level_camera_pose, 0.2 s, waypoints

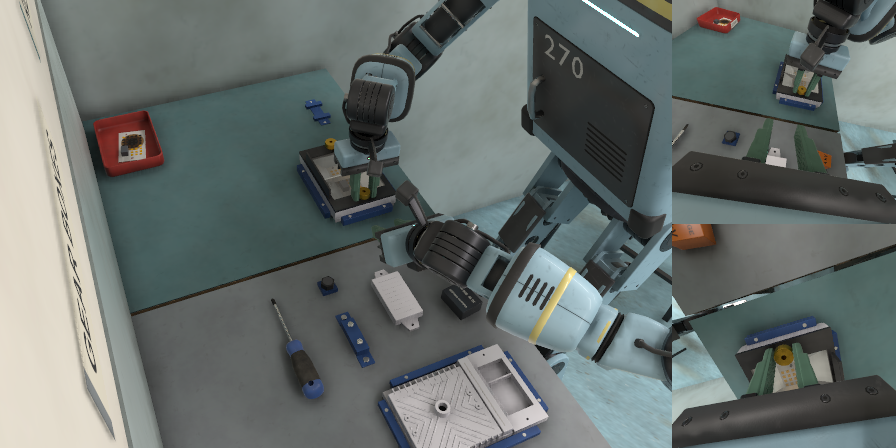R 72 824 873, 0 100 0, -94 0 -33, 24. L 104 741 696, -34 57 75, 92 1 40, 30. Base. Camera 873, 2 72 69, 100 -2 0
R518706468500600500406500467024 L526685424466557575592501540030 B500500500

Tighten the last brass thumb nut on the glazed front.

R518706468500600500405500468048
